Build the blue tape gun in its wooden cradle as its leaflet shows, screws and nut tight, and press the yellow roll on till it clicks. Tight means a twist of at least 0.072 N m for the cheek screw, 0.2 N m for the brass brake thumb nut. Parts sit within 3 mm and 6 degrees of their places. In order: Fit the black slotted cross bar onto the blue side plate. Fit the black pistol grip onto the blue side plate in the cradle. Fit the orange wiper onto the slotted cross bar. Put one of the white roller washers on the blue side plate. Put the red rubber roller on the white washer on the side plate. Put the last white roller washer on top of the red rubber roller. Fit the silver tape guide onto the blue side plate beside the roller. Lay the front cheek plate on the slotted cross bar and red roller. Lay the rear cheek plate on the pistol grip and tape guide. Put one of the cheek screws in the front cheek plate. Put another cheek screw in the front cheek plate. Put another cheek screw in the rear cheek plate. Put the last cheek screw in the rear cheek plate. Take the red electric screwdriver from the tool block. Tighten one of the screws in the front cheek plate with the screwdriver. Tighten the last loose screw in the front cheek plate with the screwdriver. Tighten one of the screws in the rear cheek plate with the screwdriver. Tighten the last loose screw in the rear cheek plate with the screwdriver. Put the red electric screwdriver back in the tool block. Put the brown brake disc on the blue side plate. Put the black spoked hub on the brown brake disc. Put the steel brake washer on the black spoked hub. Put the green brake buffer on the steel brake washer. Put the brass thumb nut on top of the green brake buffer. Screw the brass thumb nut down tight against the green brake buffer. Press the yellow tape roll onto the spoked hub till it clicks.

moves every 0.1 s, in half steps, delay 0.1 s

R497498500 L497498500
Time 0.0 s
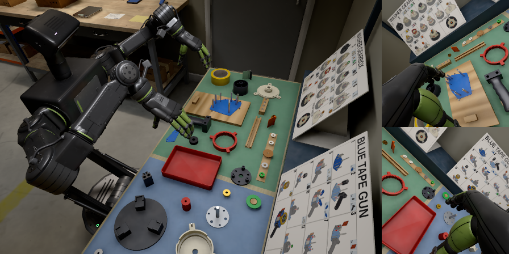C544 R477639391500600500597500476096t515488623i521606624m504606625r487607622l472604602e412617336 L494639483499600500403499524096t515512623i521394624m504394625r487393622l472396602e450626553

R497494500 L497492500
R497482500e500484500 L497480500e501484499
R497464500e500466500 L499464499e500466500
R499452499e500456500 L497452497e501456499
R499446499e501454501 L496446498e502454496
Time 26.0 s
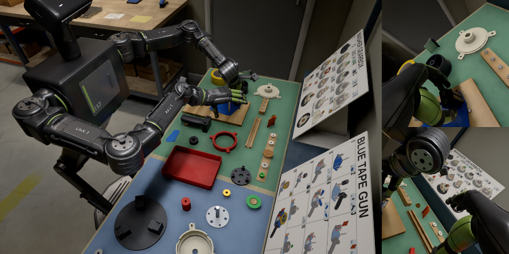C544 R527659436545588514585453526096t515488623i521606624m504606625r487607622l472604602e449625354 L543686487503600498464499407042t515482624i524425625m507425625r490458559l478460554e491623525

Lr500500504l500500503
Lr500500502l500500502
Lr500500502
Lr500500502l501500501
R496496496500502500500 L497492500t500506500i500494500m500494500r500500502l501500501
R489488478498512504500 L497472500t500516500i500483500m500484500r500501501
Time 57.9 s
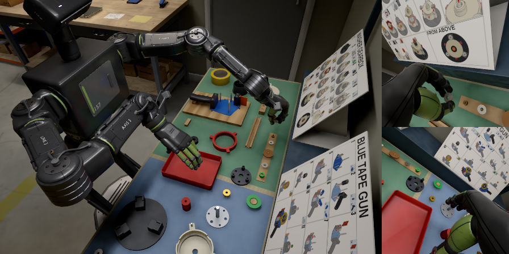C544 R485663384507600496589492455096t515488623i521606624m504606625r487607622l472604602e427609326 L573676435500600500408500460013t515467624i524439625m507439625r490458558l478459553e499612480

R530496597494478484500 L452462572500480500500
R530496597493478483500 L446484583501480501500
R531496595494478481500e551504567 L443496586501480501500
R531496595497478481500e544500565 L441500587500480500500
R531496593497478481500e539502565 L441500587500480503500
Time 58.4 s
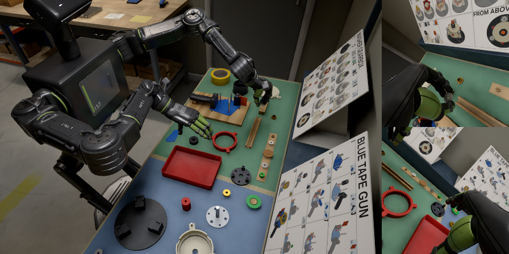C544 R494663411524597493594475475096t515488623i521606624m504606625r487607622l472604602e443610344 L560670455501600500417501444013t515467624i524439625m507439625r490458558l478459552e497602501

R530496591497478481500e534506566 L441500584500480503500
R527496588498478483500e529508563 L441500584501480501500
R526496581500480484500e524516557 L441498584501480501500
R523496571501482486500e517536541 L444500579501480501500
R518498562501484486500e514556531 L449506575501482501500
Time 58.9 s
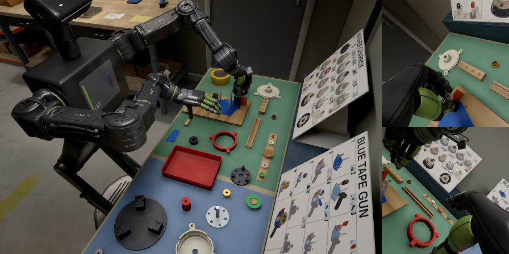C544 R503662435539592497592461494096t515488623i521606624m504606625r487607622l472604602e452611361 L545670478500600499429500430013t515467624i524439625m507439625r490458558l478459552e490601522

R515498550501486489500e508560527 L457516563501484501500
R515498541500490492500e506552524 L468528545500486500500
R508498527500492494500e503534519 L479538524500490500500
Re501516507 L490540509
L496526501
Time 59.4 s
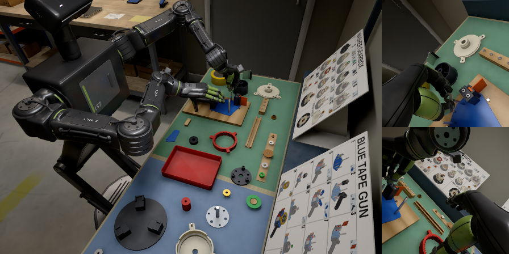C544 R508662447546589501589454504096t515488623i521606624m504606625r487607622l472604602e454624368 L536677491500600499438500422013t515467624i524439625m507439625r490458558l478459552e484605534

R497498497501500499500 L497512500
hold
hold
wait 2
R496498498 L497498497
R496498496 L498498494
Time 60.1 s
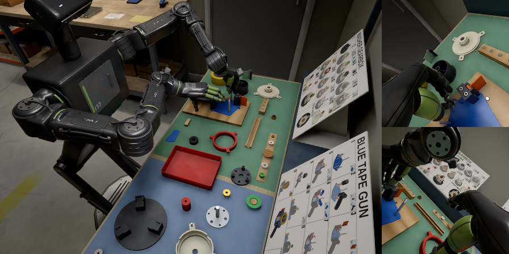C544 R508662447546589502588453503096t515488623i521606624m504606625r487607622l472604602e454624368 L536680491500600500438500422013t515467624i524439625m507439625r490458558l478459552e485607534

hold
hold
hold
L497498500
L496502501
L496506501
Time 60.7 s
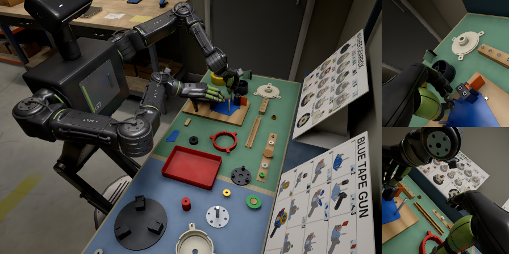C544 R508662447546589502588454503096t515488623i521606624m504606625r487607622l472604602e454625368 L536680490500600500438500422013t515467624i524439625m507439625r490458558l478459552e485607533

L496506498
L497506497
L499506499
hold
hold
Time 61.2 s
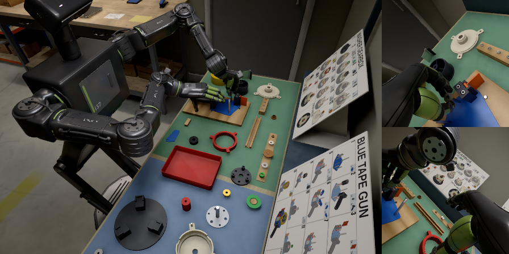C544 R508662447546589502588454503096t515488623i521606624m504606625r487607622l472604602e454624368 L536682490500600500438500422013t515467624i524439625m507439625r490458558l478459552e485608533

hold
L496512498
L496530498e504520499
L499538499e506528498
L497536500e506524495
L496530498e504516496
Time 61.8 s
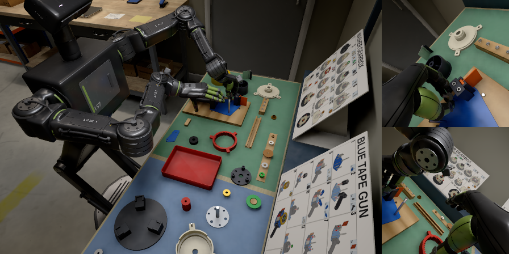C544 R508662447546589502588453503096t515488623i521606624m504606625r487607622l472604602e454624368 L536688490500600500438500422013t515467624i524439625m507439625r490458558l478459552e486611532

L496522498t501494498i500502500m499503499
L499510499t500498500i500501500m500501500
Lt500501500i500499500m500499500
Lt500503500i500497500m501497500
Lt500505500i500495500m500495500
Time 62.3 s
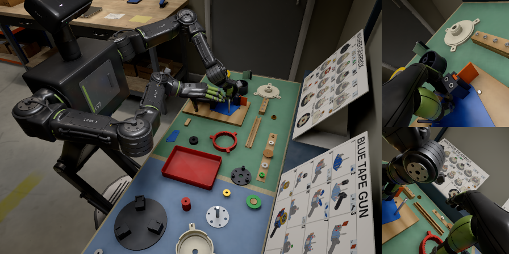C544 R508662447546589502588453503096t515488623i521606624m504606625r487607622l472604602e454624368 L536694490500600500438500422015t515468625i524439625m506439625r490458558l478459552e487614531

Lt500507500i500494500m500493500r500502503l501502502
Lt500505500r500503504l500501504
hold
Lr500500502l500500503
Lr500500502
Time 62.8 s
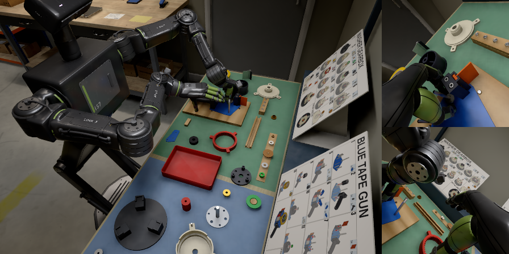C544 R508662447546589502588454503096t515488623i521606624m504606625r487607622l472604602e454624368 L536694490500600500438500422029t515475625i524432625m507431625r490461561l478460556e487614531

Lr500500502l500500502
Lr500500502
Lr500500502l501500501
hold
Lr500499501
R496496496 L496494498r500499501l500501501
R489490478500502503500e493520480 L497470500
R480484453500504506500e487524464 L497442500500502500500t500506500i500494500m500494500
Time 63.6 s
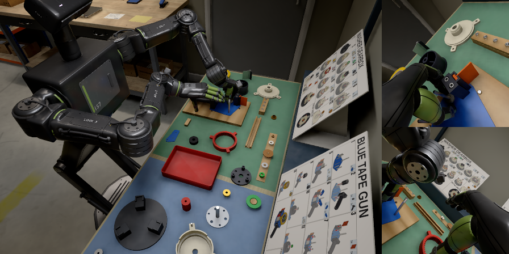C544 R507662446546589502588454503096t515488623i521606624m504606625r487607622l472604602e454624368 L536693490500600500438500422029t515475625i524432625m507431625r490460566l479460559e487614531

R471480432500506508500e481504442 L496418493500510500500t500508500i500491500m500492500
R467474417499506511500e476486433 L490406482500520500500
R464470409501508513500e469478426 L480416456500536500500
R463470404500508516500 L467440427501548501500
R462470403500508516500 L462468406501554499500
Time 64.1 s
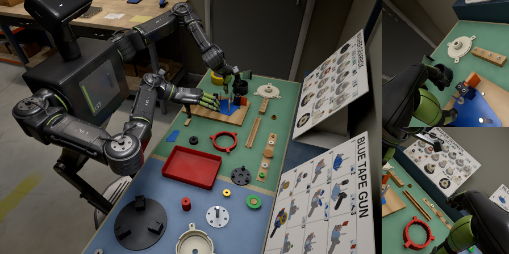C544 R499655425538593499593462498096t515488623i521606624m504606625r487607622l472604602e446624347 L533672484500600499423500436045t515483625i524423625m507423625r490460566l478461560e484606535

R462470403500508516500 L458488398501554499500
R463470404499508514500e443476427 L456498397500554500500e524486457
R463468404501508513500e436474428 L456498397499554501500e524484455
R463468404502508514500e429478432 L456498397499554501500e524488452
R462470403500508516500e426482438 L456500397500554500500e524492449
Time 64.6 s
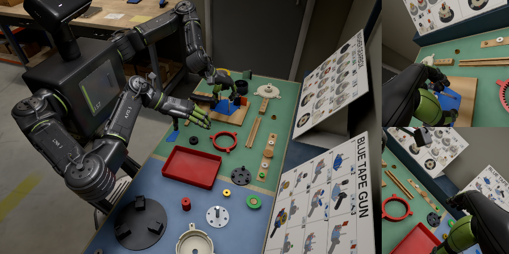C544 R490648401526596498596474492096t515488623i521606624m504606625r487607622l472604602e433619331 L524670459500600500403500477046t515483625i524423625m507423625r490460566l478461560e488603527

R462470403502508514500e420484443 L456498397500554500500e523494445
R463470404502506514500e417486448 L456496397500554500500e522494443
R463470404502506514500e418488455 L456496397499554501500e519494440
R463470404502508514500e419488463 L456498397497554500500e516494437
R466472410501508513500 L458500398497554500500
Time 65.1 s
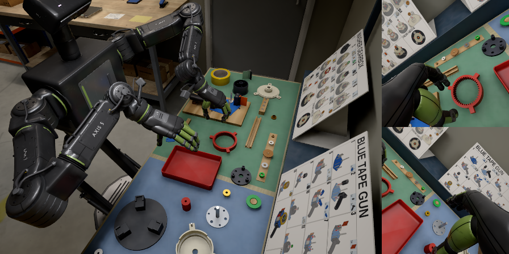C544 R480641375513599498598487485096t515488623i521606624m504606625r487607622l472604602e411615315 L513670430500600501404500528046t515483625i524423625m507423625r490460566l478461560e495601511

R467474417502506511500 L458498398500554500500
R472478429502506511500 L459498400500554500500
R475480439501506510500 L459498400499554501500e507502430
R482482452501504507500 L459498400497554500500e503498428
R485488465500504506500 L459496400497554500500e499502423
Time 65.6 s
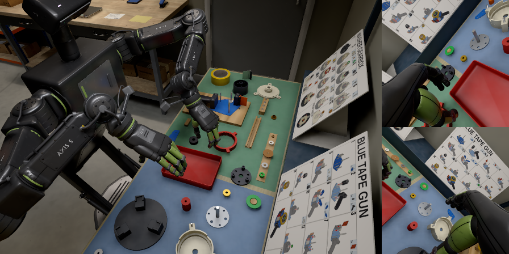C544 R472635353502600500598498479096t515488623i521606624m504606625r487607622l472604602e393613310 L502670402500600501431499572046t515483625i524423625m507423625r490460566l478461560e498601492

R491492481500502503500 L459498400499554501500e496510420
L461498399499554501500e494518417
L461498399497554500500e488522411
L460500401499552499500
L464510409499550499500
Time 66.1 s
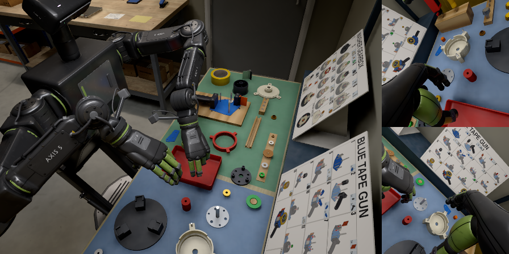C544 R470633348500600500598500478096t515488623i521606624m504606625r487607622l472604602e390613309 L490670370500600501480499598046t515483625i524423625m507423625r490460566l478461560e495605465

L468526422497546500500
R498498504 L479544449499536501500
R498498504 L490556477499524501500
L499554496497512500500
L500542503
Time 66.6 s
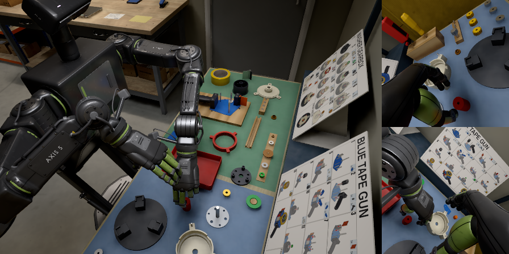C544 R470633348500600500597500478096t515488623i521606624m504606625r487607622l472604602e390613309 L484679355500600501513499599046t515483625i524423625m507423625r490460566l478461560e492618453

L498522504e498512494
L498506504500500500500e498496494
Le499498499
hold
hold
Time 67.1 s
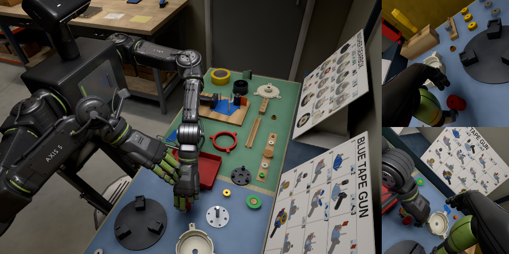C544 R470633348500600500597500478096t515488623i521606624m504606625r487607622l472604602e390613309 L484685355500600500515500599046t515483625i524423625m507423625r490460566l478461560e491621452

L500496503
hold
R500496506
hold
R500498506
hold
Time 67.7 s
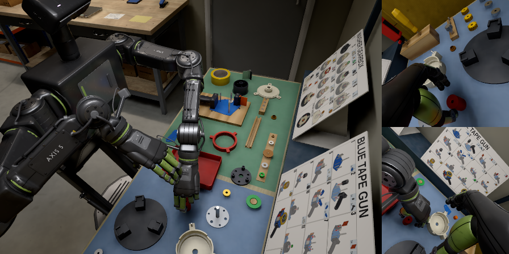C544 R470633348500600500598500478096t515488623i521606624m504606625r487607622l472604602e390613309 L484685355500600500515500599046t515483625i524423625m507423625r490460566l478461560e491621452

hold
L501514504
L504528507
L502530506
L501522504
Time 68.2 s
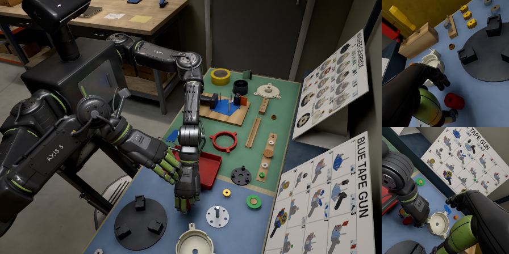C544 R470633348500600500598500478096t515488623i521606624m504606625r487607622l472604602e391613309 L485689355500600500515500599046t515483625i524423625m507423625r490460566l478461560e491624452

L497512503
hold
hold
Lt500494500i500505500m500505500
hold
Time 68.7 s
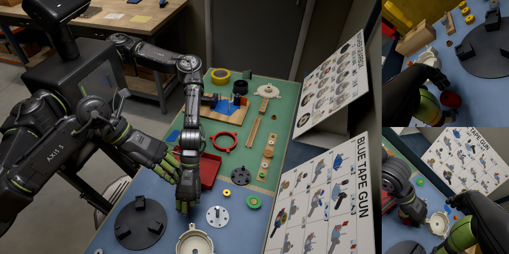C544 R470633348500600500597500478096t515488623i521606624m504606625r487607622l472604602e391613309 L485692355500600500515500599045t515483625i524423625m507423625r490460566l478461560e491626452

Lt500494500i500505500m500505500
Lt500495500i500505500m500505500
Lt500496500i500505500m500505500
Lt500496500i500505500m500505500
Lt500495500i500505500m500505500
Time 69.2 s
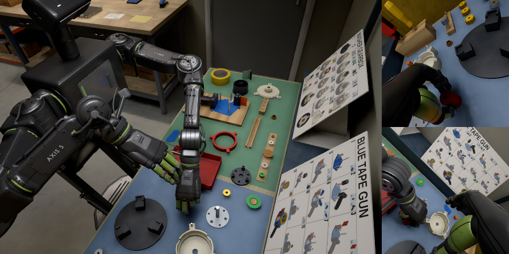C544 R470633348500600500597500478096t515488623i521606624m504606625r487607622l472604602e391613309 L485692355500600500515500599028t515475625i524432625m507432625r490460566l478461560e491626452

Lt499500500i500505500m500505500
Lt500498499i500501500m500501499
Lt500491498i499502500m500502499r500500499l501500499
Lt501485496i499503499m500504498r500500497l501500497
Lt501483496i499506498m499507498
